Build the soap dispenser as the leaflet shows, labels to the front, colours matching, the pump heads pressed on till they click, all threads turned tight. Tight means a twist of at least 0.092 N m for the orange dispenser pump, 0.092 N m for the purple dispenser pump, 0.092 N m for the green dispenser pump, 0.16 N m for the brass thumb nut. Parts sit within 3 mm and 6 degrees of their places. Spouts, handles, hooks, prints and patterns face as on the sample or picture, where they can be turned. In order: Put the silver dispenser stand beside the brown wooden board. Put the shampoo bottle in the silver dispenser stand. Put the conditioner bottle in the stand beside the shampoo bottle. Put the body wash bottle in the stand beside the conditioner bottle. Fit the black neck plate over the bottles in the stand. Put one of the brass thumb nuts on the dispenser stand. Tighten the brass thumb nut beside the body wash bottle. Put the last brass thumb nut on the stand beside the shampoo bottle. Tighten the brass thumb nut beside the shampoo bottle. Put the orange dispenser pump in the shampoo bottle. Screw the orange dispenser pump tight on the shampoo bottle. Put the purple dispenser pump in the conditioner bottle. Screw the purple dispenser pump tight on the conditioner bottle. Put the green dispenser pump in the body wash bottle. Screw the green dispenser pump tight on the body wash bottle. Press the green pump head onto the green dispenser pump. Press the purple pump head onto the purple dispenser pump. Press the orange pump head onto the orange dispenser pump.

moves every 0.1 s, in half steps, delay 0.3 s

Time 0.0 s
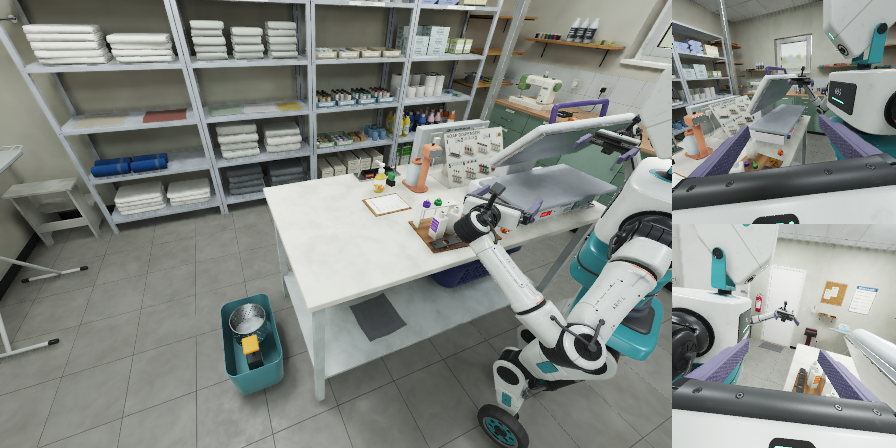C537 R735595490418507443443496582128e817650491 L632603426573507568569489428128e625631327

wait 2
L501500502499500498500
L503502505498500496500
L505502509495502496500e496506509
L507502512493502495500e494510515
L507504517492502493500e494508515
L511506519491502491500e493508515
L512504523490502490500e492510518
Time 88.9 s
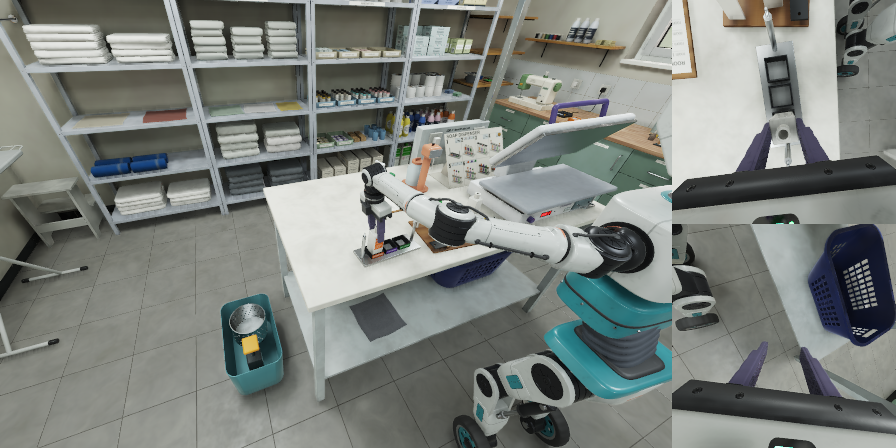C537 R777722454483593533517469594059e800658357 L543666449516598508545500411044e570596379

hold
L500500500500502500510
L500500500500502500509
hold
hold
hold
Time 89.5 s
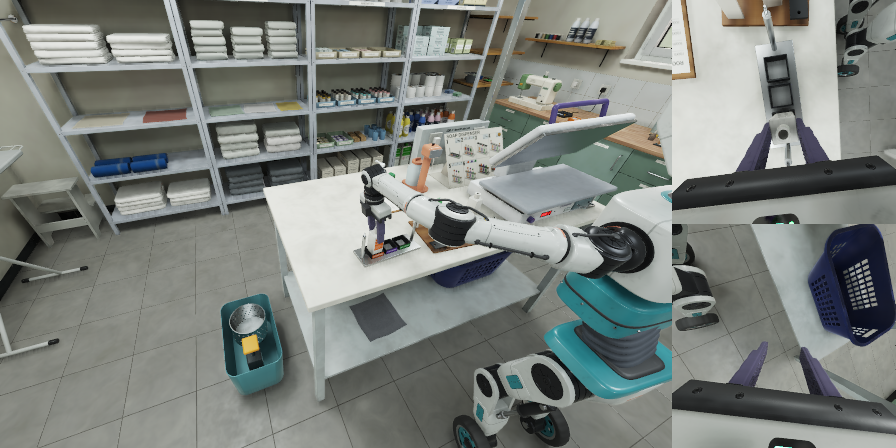C537 R777722454483593533517469594059e800658357 L543667449516598508544500410044e570596379

L497490499
L496478497e501484502
L495460498e503480501
L492448498500498500500
L504448500500492500500
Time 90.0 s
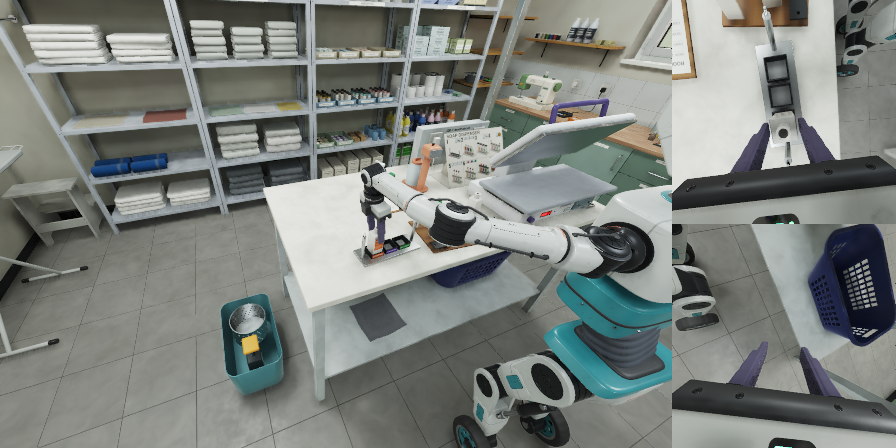C537 R777722454483593533517469594059e800658357 L542664449516598508544500410053e570595379

L521452505500482500507
L550464516501468502500
L576478527502454504500
L595486532502442504500
L604490536504436503500
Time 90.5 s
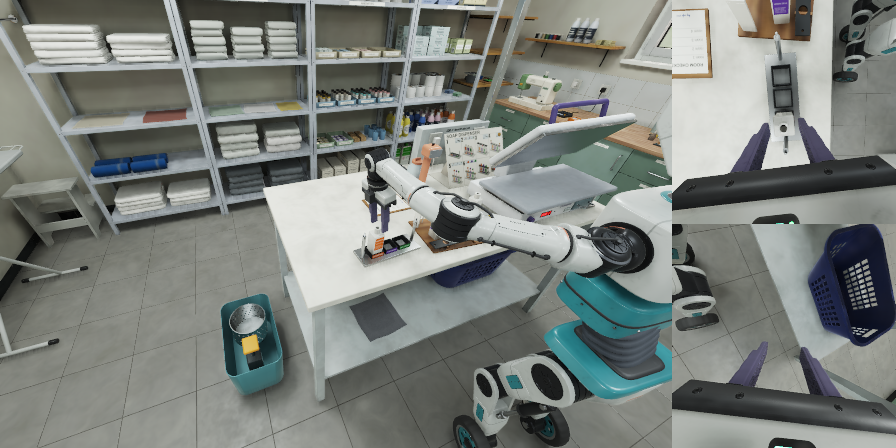C537 R777722454483593533517469594059e800658357 L547651450514598511556501417053e570591375

L610494538505434502500
L612494539509432500500e503484510
L612494539510434497500
L611494537511434496500
L610494538513434495500
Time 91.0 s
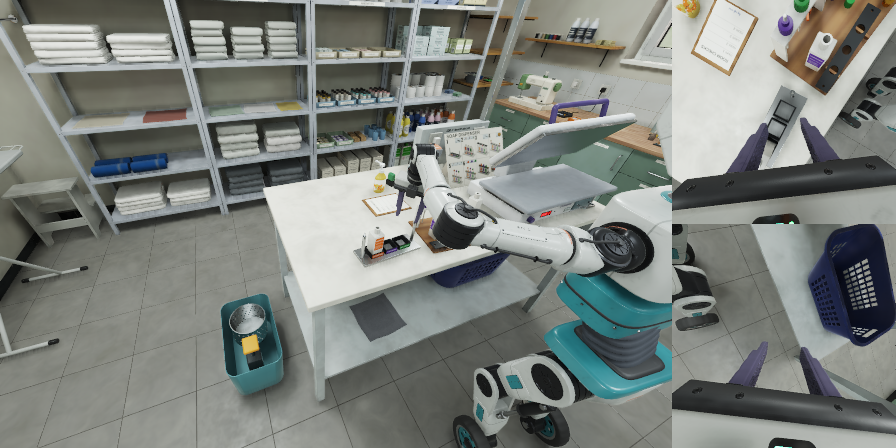C537 R777722454483593533517470594059e800658357 L576649460501598520593507464060e570589372

L607494537513434495500
L594500535514440492500e524466560
L576510531512450493500e524474556
L546516522509466495500e520488544
L522520515505480497500
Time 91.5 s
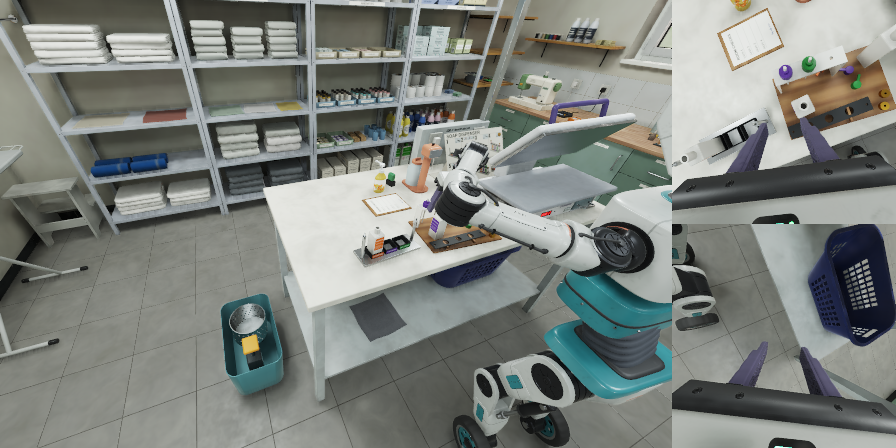C537 R777722454483593533517469594059e800658357 L605647470489595529597504524060e574582386

L507514508504490498500
hold
L500500500
hold
hold
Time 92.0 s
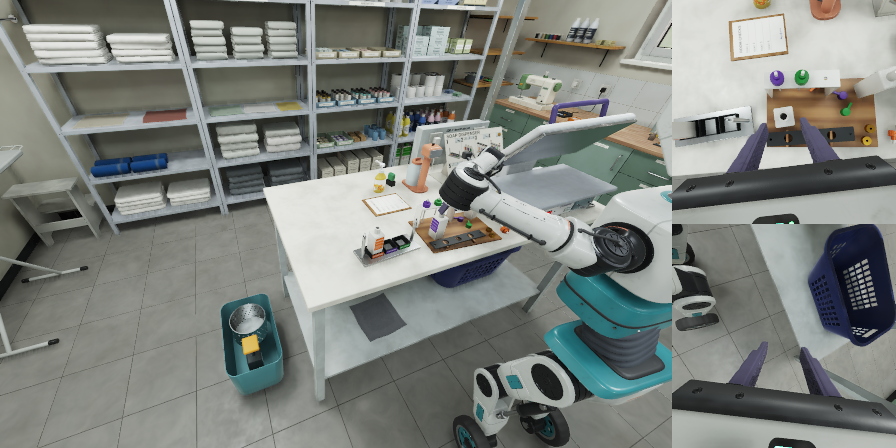C537 R777722454483593533517469594059e800658357 L612651474486594531591500542060e577581393

hold
L498500501
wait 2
L499510503500498500500
L497520506500494500500
L496528509500494500500
L497534511500496500500
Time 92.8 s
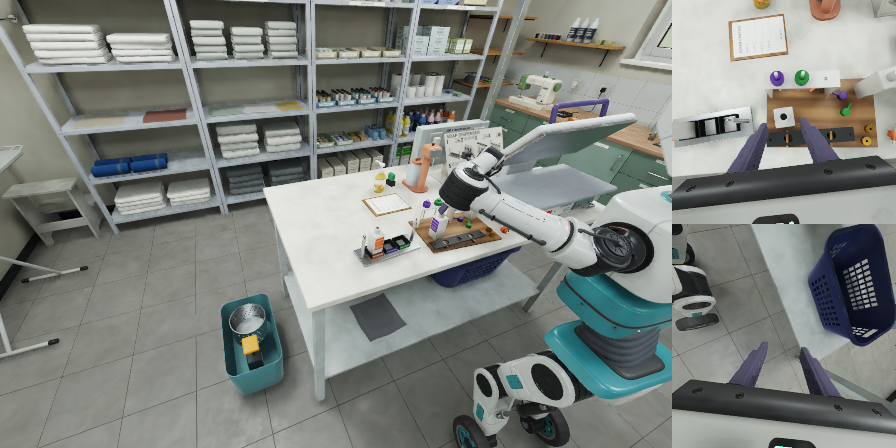C537 R777722454483593533517469594059e800658357 L612652474486594531591500542060e577581393

L495538512
L493538513
L493538513
L494534510
L496526509
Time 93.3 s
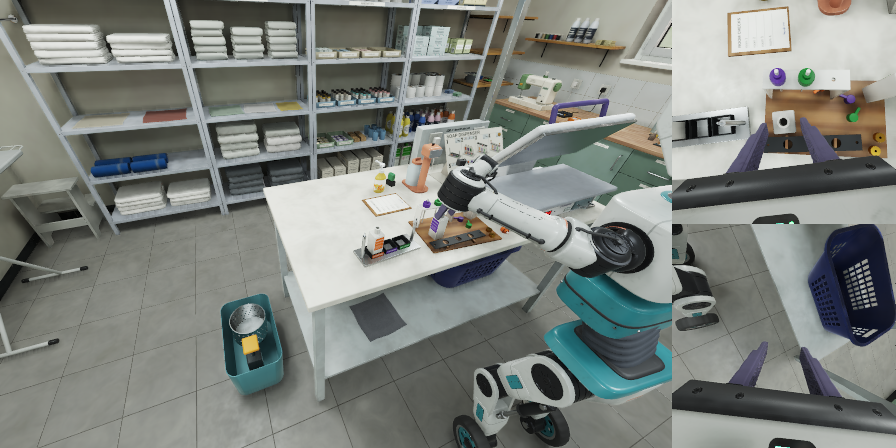C537 R777722454483593533517469594059e800658357 L610662478484594530589500545060e578584397

L498518505
L499510503
hold
hold
L500498500500500500479
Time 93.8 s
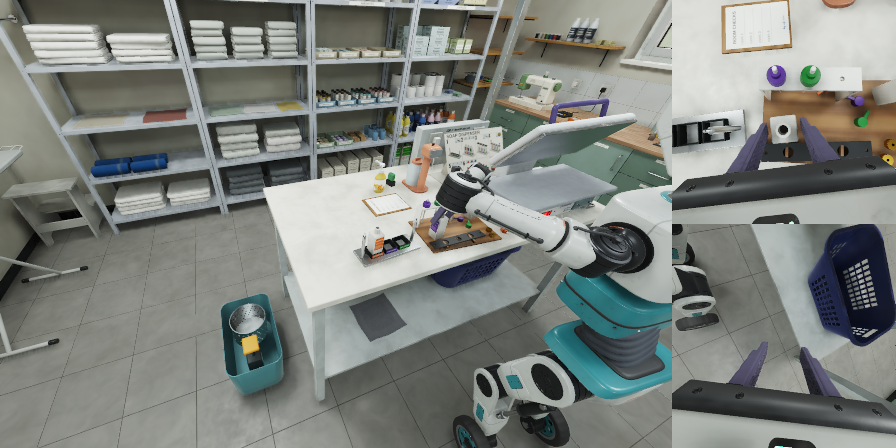C537 R777722454483593533517469594059e800658357 L610668480484594530589500545060e578587399

hold
hold
hold
hold
hold
L500500500500500500492
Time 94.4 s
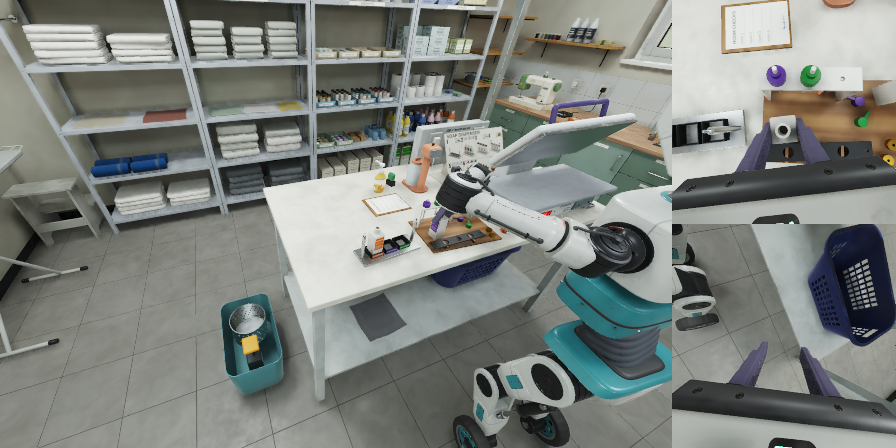C537 R777722454483593533517469594059e800658357 L610668480484594530589500545044e578587399

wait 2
L500488500
L497472499500496500500
L491450496499488498500e502474492
L482432492498478496500
L469416485495464496500
L460406481494454494500
L452406479494446494500
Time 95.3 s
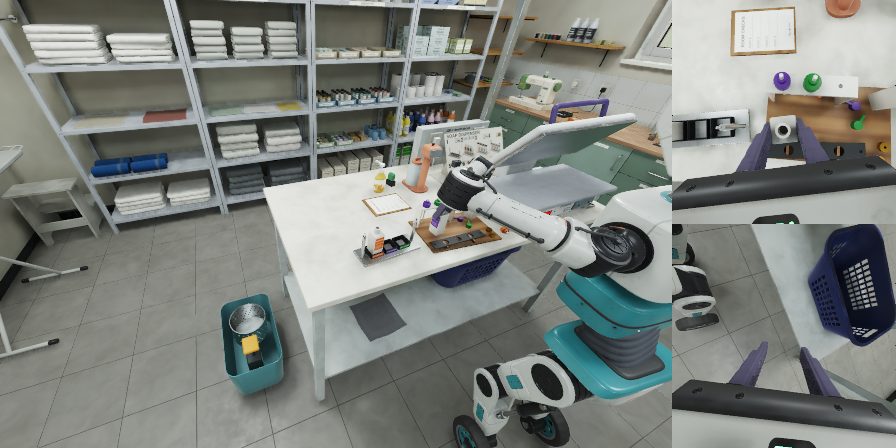C537 R777722454483593533517469594059e800658357 L607657479483594528585499553044e578583397

L444414473494444494500
L433434469494444497500
L417456465495442498500e499482482
L405482461496442502500
L399500457497442504500
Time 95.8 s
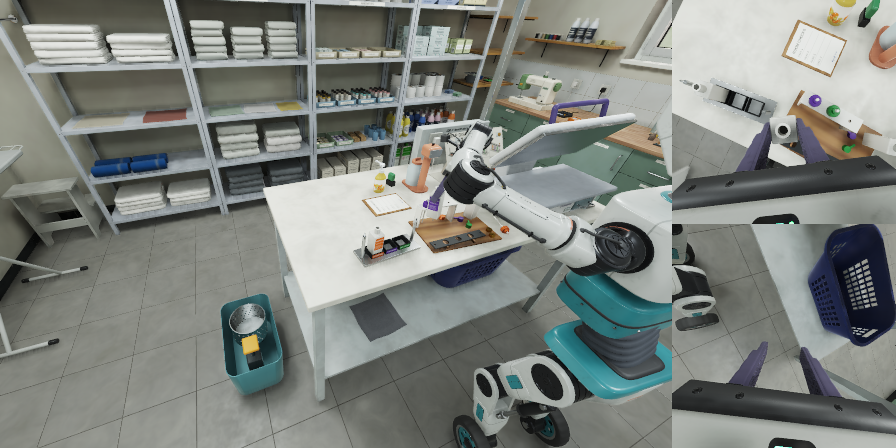C537 R777722454483593533517469594059e800658357 L591633471478597512543499590044e579575393

L404522457498444505500
L413544461497444506500
L425564468498444508500
L437578473499446510500
L454580479500456509500
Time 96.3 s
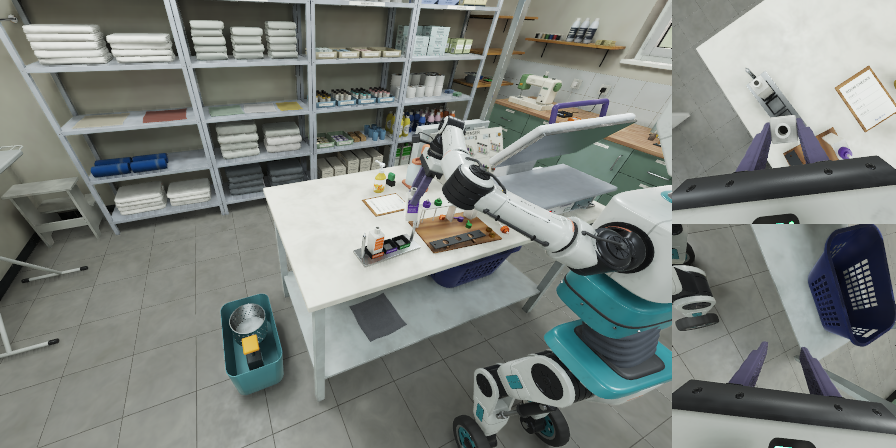C537 R777722454483593533517469594059e800658357 L567636460473596497494501600044e576578388

L469572485499466507500e499518510
L484554491500480504500
L495536498502492504500
L500520500501496502500
hold
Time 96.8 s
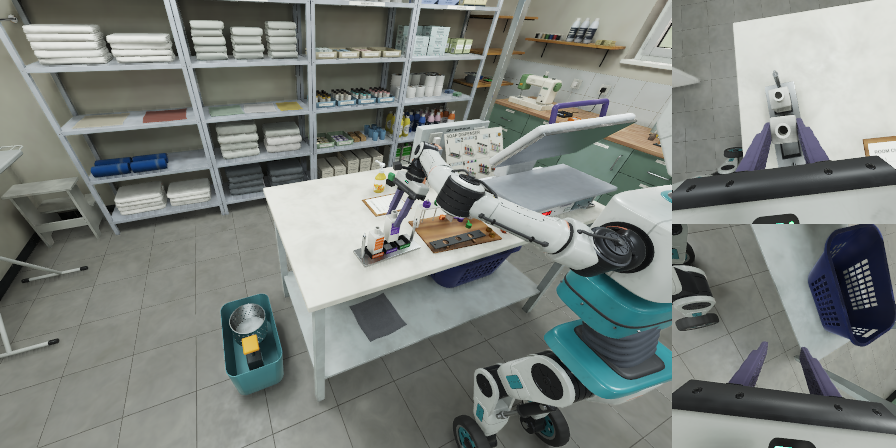C537 R777722454483593533517470594059e800658357 L555656455470594485457501590044e575584391

hold
hold
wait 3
L502498499
hold
L500500500
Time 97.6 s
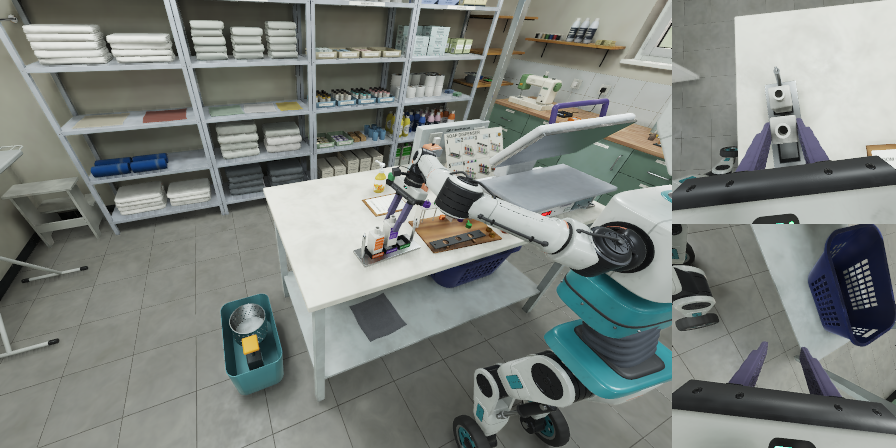C537 R777722454483593533517469594059e800658357 L555658455470594485455500590044e575585391

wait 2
L500504500
L500508500
L500512500
L500512500
L500510500
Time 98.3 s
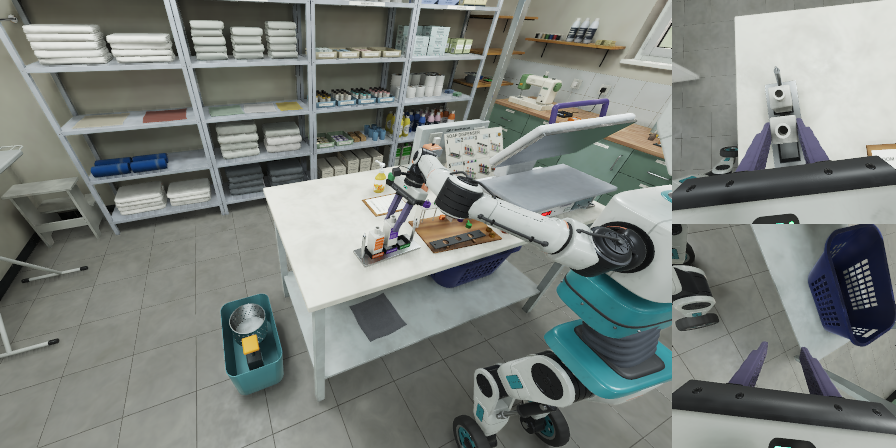C537 R777722454483593533517469594059e800658357 L555659455470594485455500590044e575585391

L500510500
L500512500
L500512500
L500510500
L500510500
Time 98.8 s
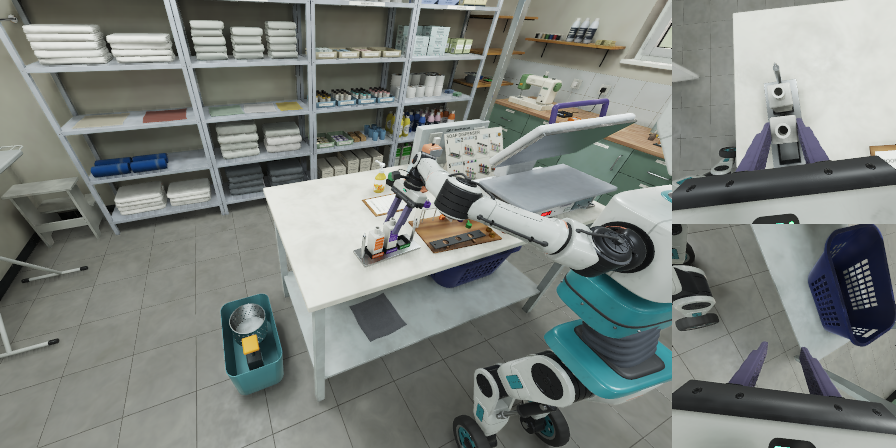C537 R777722454483593533517469594059e800658357 L555662455470594485455500590044e575586391

L500510500
L500510500
L500510500
L500510500
hold
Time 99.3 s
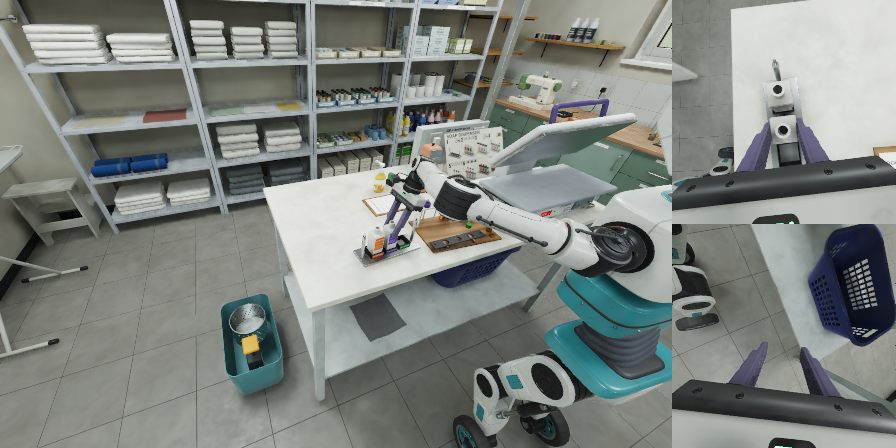C537 R777722454483593533517469594059e800658357 L555665455469594485455500590044e575587392

hold
L500500500
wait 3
L500500500500500500510
L500500500500500500509
hold
hold
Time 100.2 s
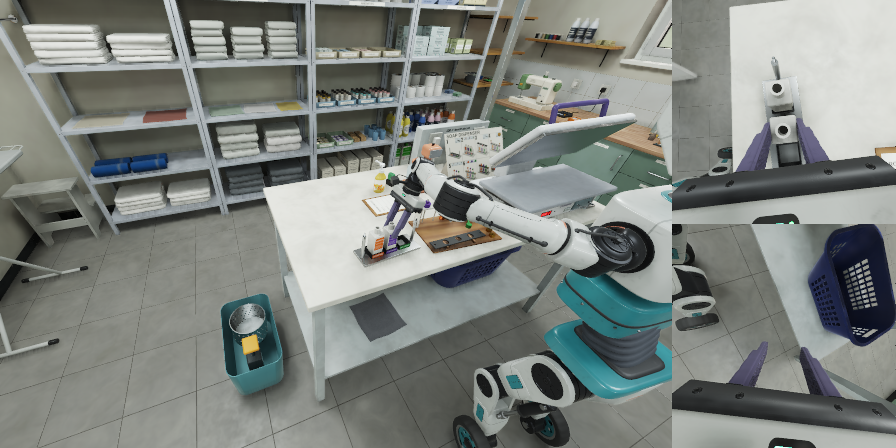C537 R777722454483593533517469594059e800658357 L555666455470594485455500590044e575588392

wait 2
L501496502
L505488502
L509474504
L515458506
L522450511499504498500
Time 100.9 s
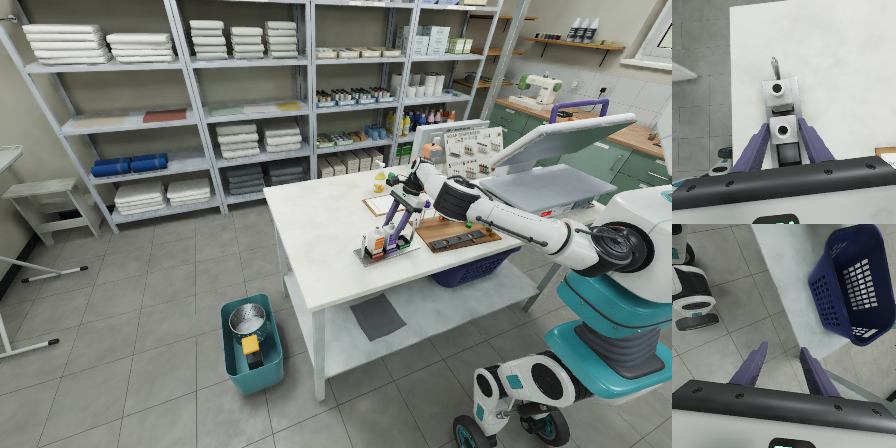C537 R777722454483593533517469594059e800658357 L555666455470594485455500590053e575587392

L530452518497514495500
L541460525495528491507
L560472535492546486500
L580484545491564480500
L591492553492576477500
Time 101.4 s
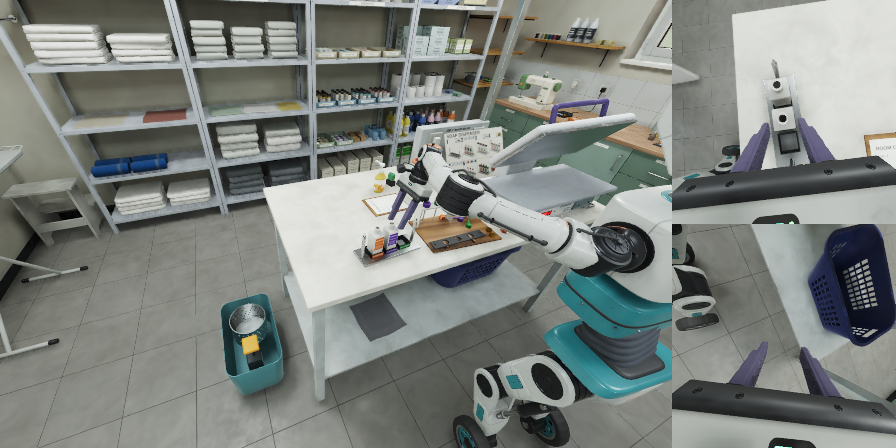C537 R777722454483593533517469594059e800658357 L562654459471595486463502593053e577583394

L594496556494582476500e521494539
L595498557494584476500e525496541
L595496557497586479500e524500539
L595496557502588478500e523504538
L594496556504586482500
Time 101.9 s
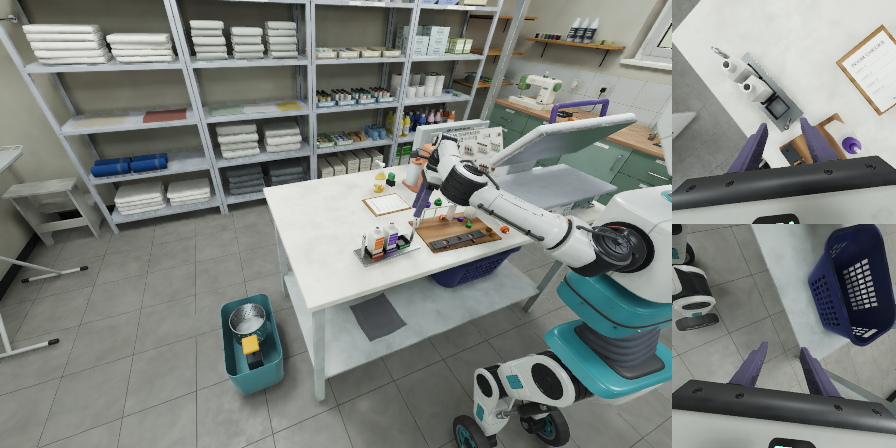C537 R777722454483593533517469594059e800658357 L585650472484598494530511595060e582581404

L597496556507586485500
L597496556510588485500
L594496556513588486500
L595494557516586487500
L595494557519586489500
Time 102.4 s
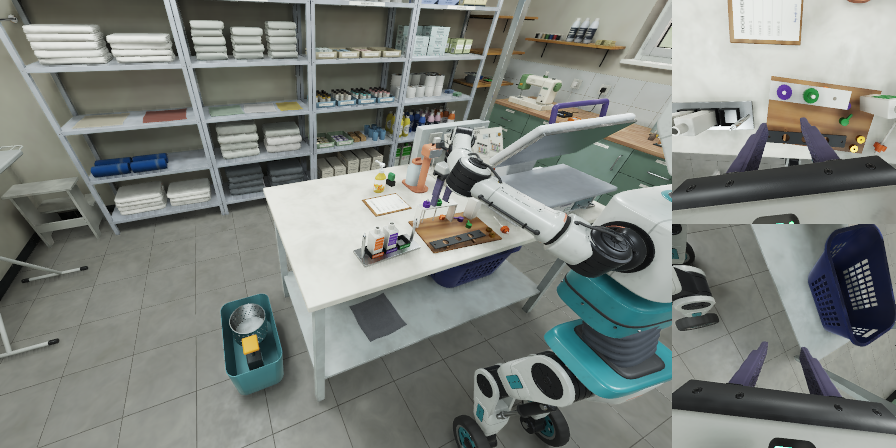C537 R777722454483593533517470594059e800658357 L612649488500600504592498540060e590583415

L595494557523586492500
L594494556526584493500
L591498553527580495500
L578506546526570497500
L561514537521556497500
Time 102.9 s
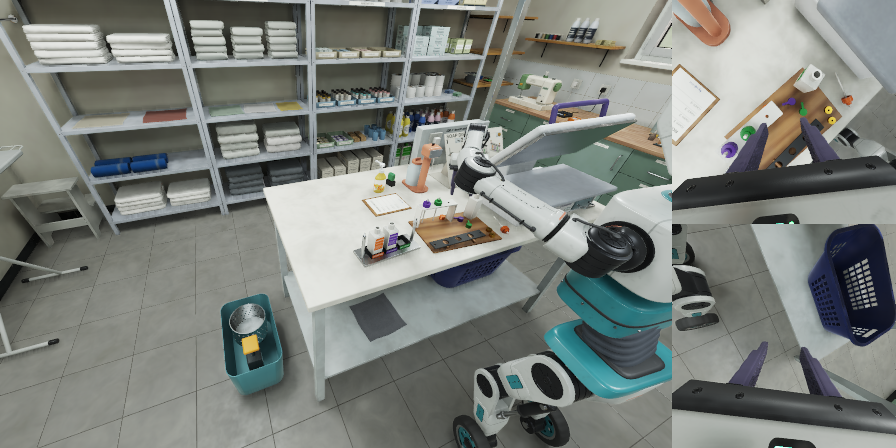C537 R777722454483593533517469594059e800658357 L639647504518598513590490458060e601588426

L539518525513536499500
L520518512506518499500
L507508505504506498500
hold
L499500498
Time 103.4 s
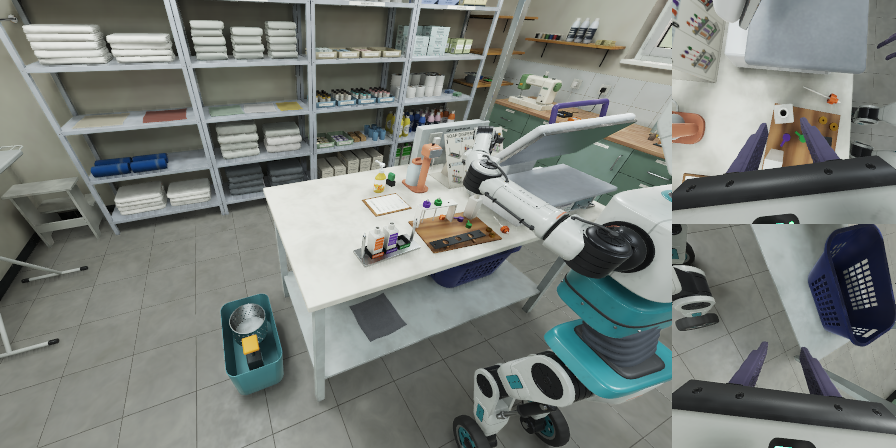C537 R777722454483593533517469594059e800658357 L656651514528594518555499417060e609593432

hold
hold
L501510502500502500500
L505520504500504500500
L510528506500504500500
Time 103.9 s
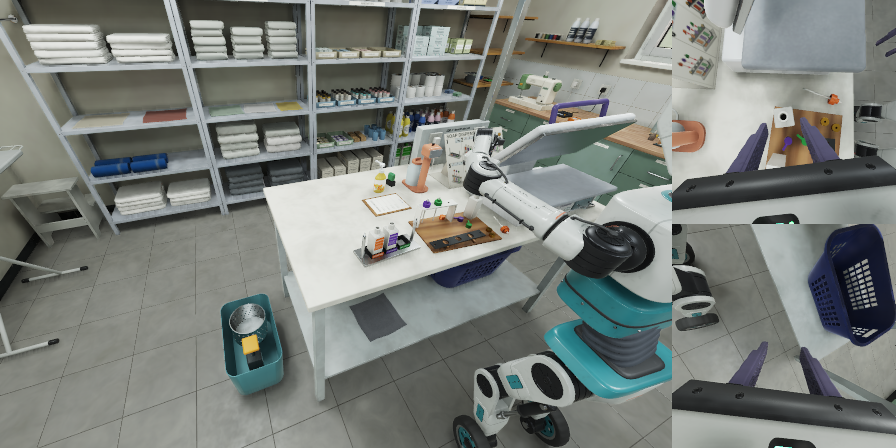C537 R777722454483593533517469594059e800658357 L656651514529594519555500417060e609594432

L511534508500504500500
L511538508
L511538508
L511534508
L510534506
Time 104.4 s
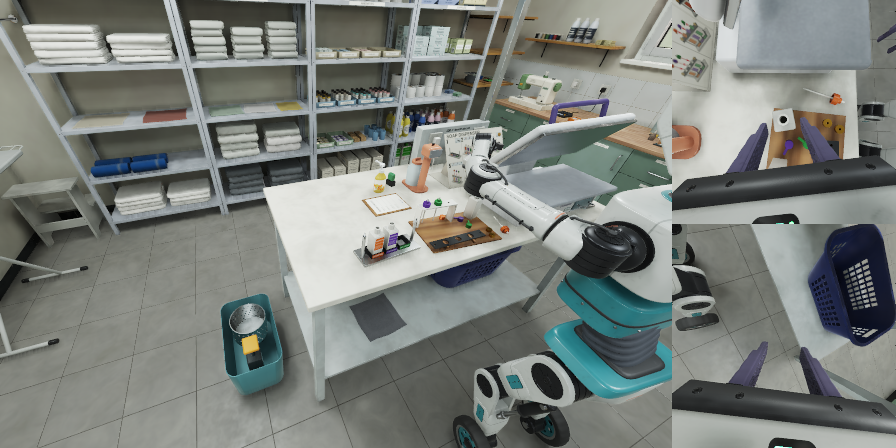C537 R777722454483593533517469594059e800658357 L659658515530594518552499415060e612598434

L507526505
L505518504
L504510503
hold
hold
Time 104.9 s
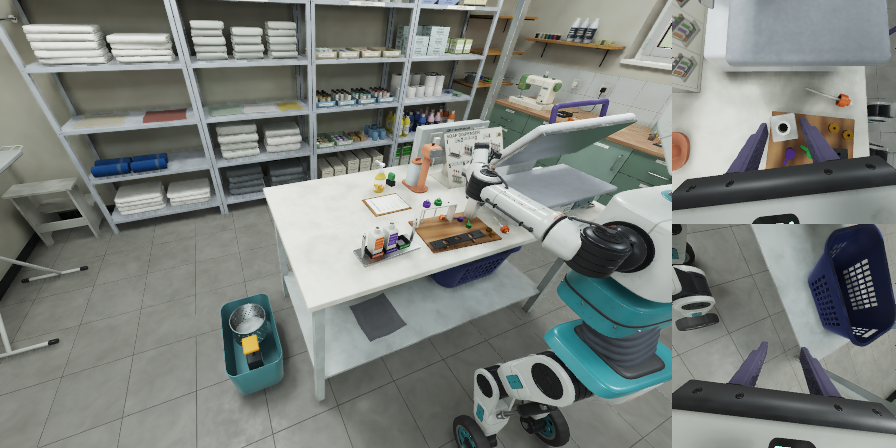C537 R777722454483593533517469594059e800658357 L661667517530594518552500415060e614602435

L499498498501500502479
hold
L500500500500500500500
hold
hold
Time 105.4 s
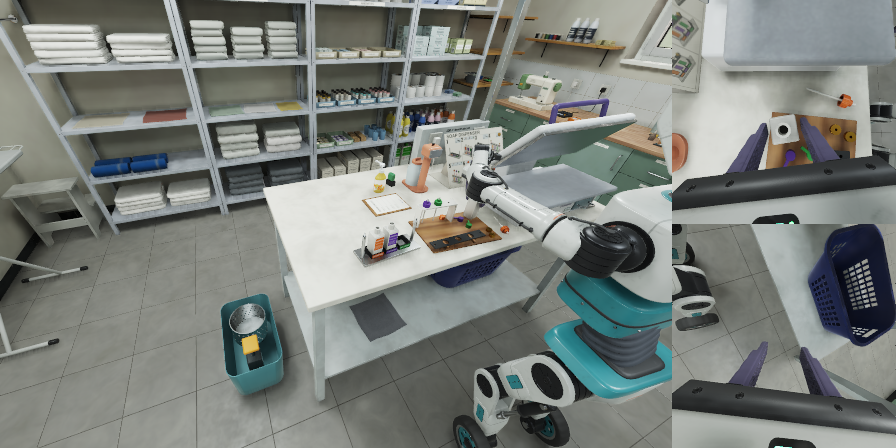C537 R777722454483593533517469594059e800658357 L661668517529594518552500415060e614602435

hold
hold
L500500500500500500492
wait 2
L500488500
L496472497500498500500
L486454492496488500500
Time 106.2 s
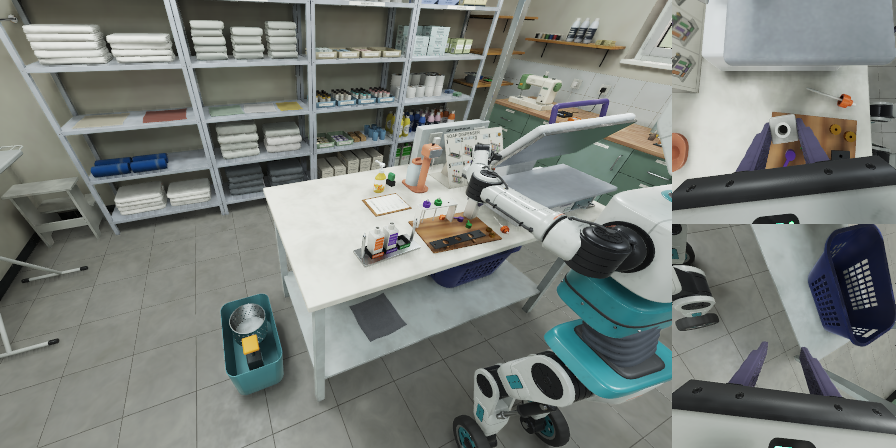C537 R777722454483593533517469594059e800658357 L661668517529594518552500415044e614602435

L471440484489476501500e484456488
L453430473485460501500
L441424464480448502500
L431422458479442503500
L429420457480438504500
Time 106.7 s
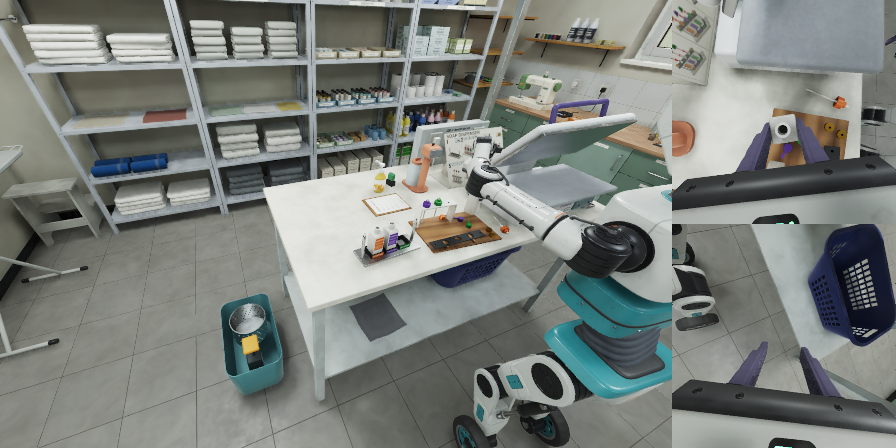C537 R777722454483593533517470594059e800658357 L657656515526595517563496423044e610593433

L429420457480436504500
L428422455481436506500
L426426456483436507500
L422434454484434509500
L416450450487434509500
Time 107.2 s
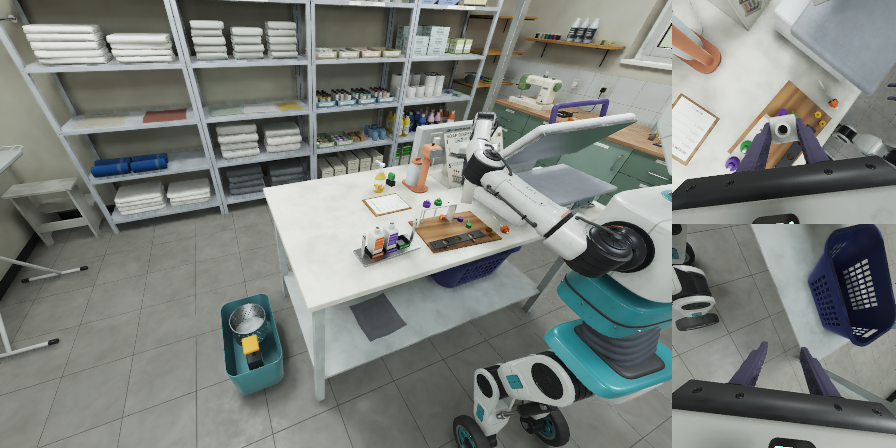C537 R777722454483593533517469594059e800658357 L637634503515598511595489472044e603579425

L411468446490436510500
L405486443490436510500
L401496440491434512500e463488454
L399500441493434513500e463490449
L398498439496436514500e464496451
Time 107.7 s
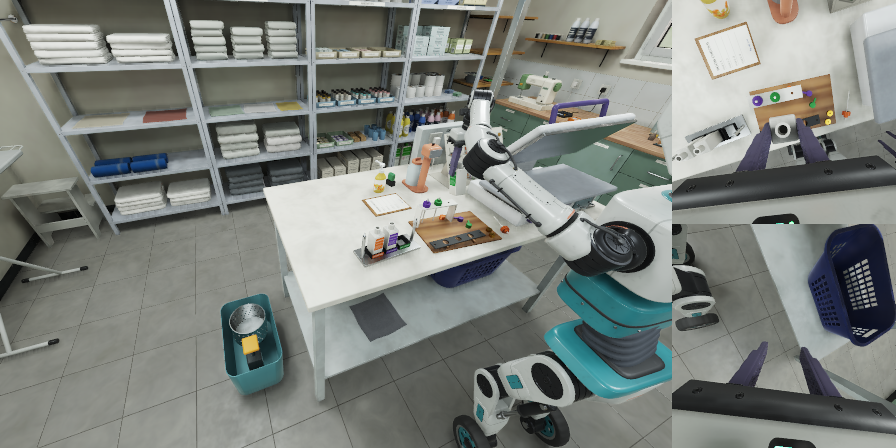C537 R777722454483593533517469594059e800658357 L614620489502600504594497535044e594572414

L400500438496436514500e467500452
L401502440499434514500e471500455
L409512447500434516500
L425526454501436518500
L448554467503438519500
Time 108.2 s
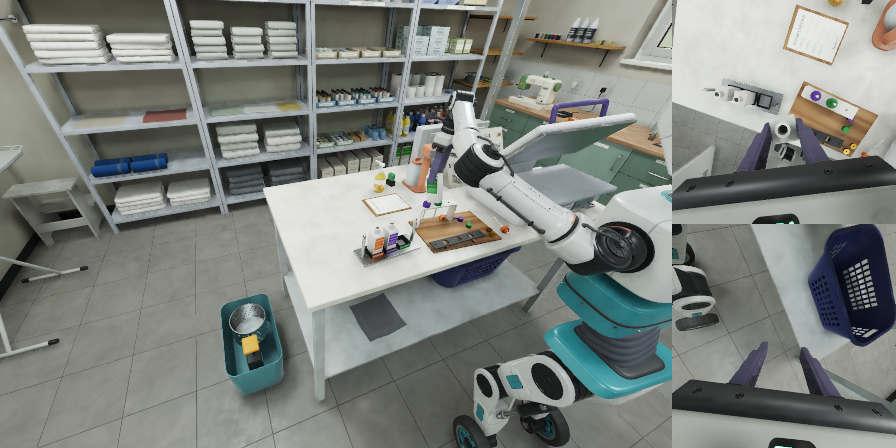C537 R777722454483593533517469594059e800658357 L586620472490599497554508584044e584571400

L469580481506438519500
L484596491506438519500
L494604497508440519500
L497598499507448517500
L500582500507460512500
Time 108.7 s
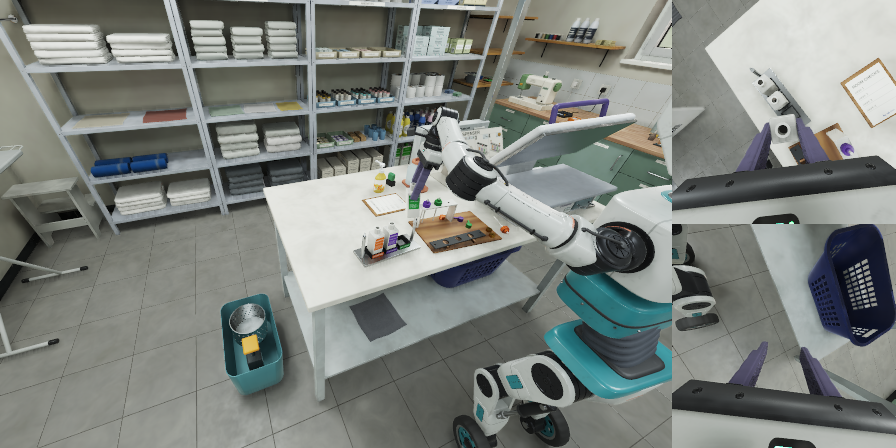C537 R777722454483593533517469594059e800658357 L570635462477597490493509599044e579577395

L500560500507476508500e501512511
L500538500505490504500e500506504
L500518500501496502500
hold
hold
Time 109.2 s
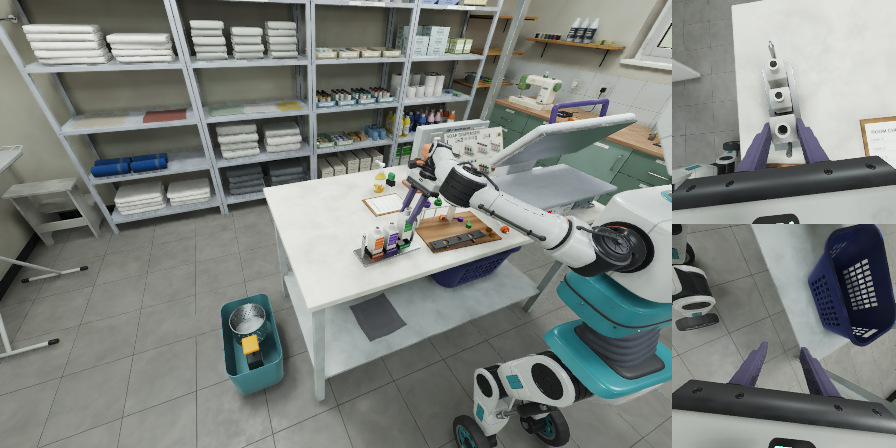C537 R777722454483593533517470594059e800658357 L569657462469594485457500590044e579582399

hold
L502500499
L503506501
L501510502
L500510500
L502510499
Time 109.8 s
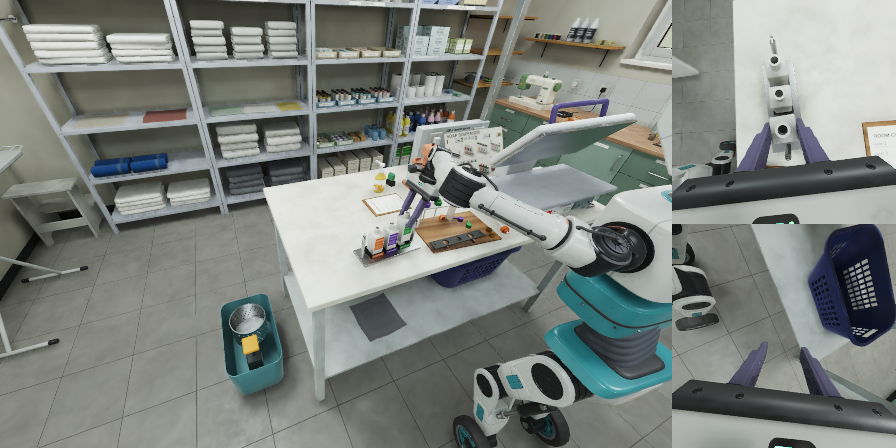C537 R777722454483593533517469594059e800658357 L570659462469594485456500590044e579583399

L502512499
L500512500501500497500
L500512500
L501510502
L503510501
